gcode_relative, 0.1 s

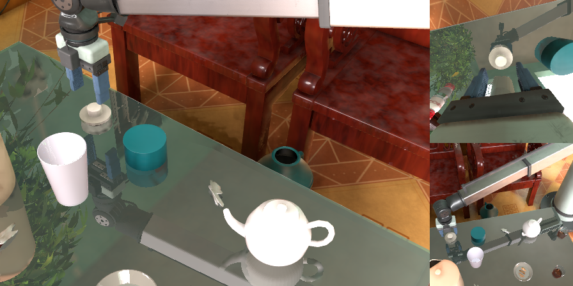R 324 -1077 541, 0 0 -100, 0 100 0, 62. Camera 899 -381 1225, -60 -40 -69, -58 81 3

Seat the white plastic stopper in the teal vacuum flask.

G91 G1 X-1.6 Y-0.3 Z0.0
